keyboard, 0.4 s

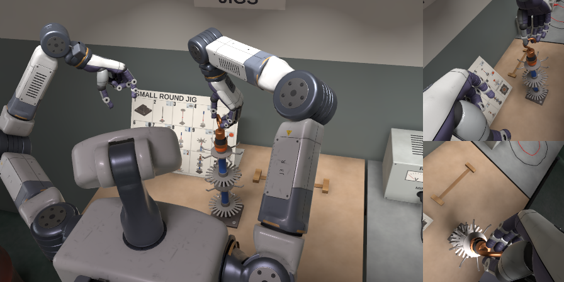R -29 670 936, -41 91 9, 89 42 -19, 14, tips 15 33 124, 21 61 125, 4 62 125, -13 63 122, -28 64 110. L -289 595 944, 15 97 -21, -81 0 -59, 36, tips 15 -12 125, 15 -82 125, 7 -44 74, -10 -41 66, -21 -39 60. Base. Camera 1075, -5 63 78, 100 8 0

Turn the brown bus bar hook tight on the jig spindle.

R> a5 r26 q40 x2 thumb 0 -2 1 middle 0 0 -1 ring -1 0 0
